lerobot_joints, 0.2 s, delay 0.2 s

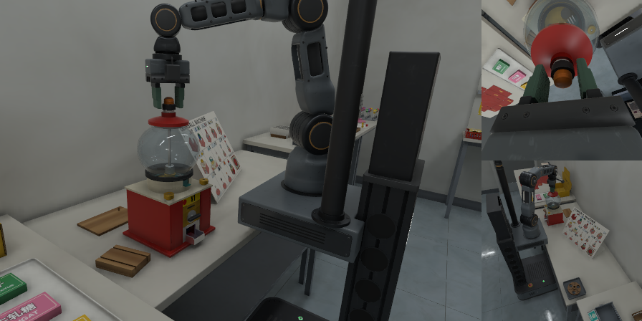R joints -43 6 99 0 76 -108, 352 275 368, 0 -1 -100, -47 -88 1, 44. Torso joints 475. Base. Camera -221 855 464, 50 -82 -29, -85 -53 5
{"j1.pos": -43.4, "j2.pos": 5.9, "j3.pos": 98.9, "j4.pos": -0.2, "j5.pos": 75.8, "j6.pos": -108.3, "grip.pos": 46, "t1.pos": 475.1, "forward.pos": 0.0, "left.pos": 0.0, "turn_left.pos": 0.0}

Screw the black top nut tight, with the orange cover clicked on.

{"j1.pos": -43.3, "j2.pos": 5.7, "j3.pos": 99.1, "j4.pos": -0.1, "j5.pos": 75.4, "j6.pos": -161.0, "grip.pos": 46, "t1.pos": 475.1, "forward.pos": 0.1, "left.pos": 0.0, "turn_left.pos": 0.0}
